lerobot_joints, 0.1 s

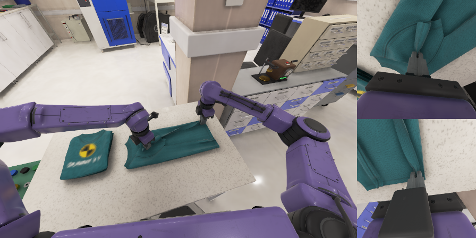R joints 82 43 98 95 -57 -115 -10, 528 -177 24, -1 0 -100, 98 18 -1, 4. L joints 118 40 61 121 79 85 1, 404 116 32, -1 1 -100, -74 -68 0, 4. Torso joints 628. Base. Head -5 50. Camera 127 -7 539, 64 -6 -77, -9 -100 0
{"right_j1.pos": 82.0, "right_j2.pos": 42.8, "right_j3.pos": 98.4, "right_j4.pos": 95.5, "right_j5.pos": -57.3, "right_j6.pos": -115.1, "right_j7.pos": -9.9, "right_grip.pos": 5, "left_j1.pos": 117.7, "left_j2.pos": 40.1, "left_j3.pos": 61.4, "left_j4.pos": 121.3, "left_j5.pos": 79.1, "left_j6.pos": 85.1, "left_j7.pos": 1.5, "left_grip.pos": 4, "t1.pos": 627.6, "forward.pos": 0.0, "left.pos": 0.0, "turn_left.pos": 0.0, "pan.pos": -5.0, "tilt.pos": 49.9}

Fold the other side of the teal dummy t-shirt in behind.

{"right_j1.pos": 81.9, "right_j2.pos": 43.8, "right_j3.pos": 98.4, "right_j4.pos": 97.0, "right_j5.pos": -57.5, "right_j6.pos": -114.6, "right_j7.pos": -9.7, "right_grip.pos": 0, "left_j1.pos": 118.0, "left_j2.pos": 40.5, "left_j3.pos": 61.6, "left_j4.pos": 122.9, "left_j5.pos": 78.9, "left_j6.pos": 84.8, "left_j7.pos": 3.0, "left_grip.pos": 0, "t1.pos": 627.5, "forward.pos": 0.3, "left.pos": 0.0, "turn_left.pos": 0.0, "pan.pos": -5.2, "tilt.pos": 50.0}
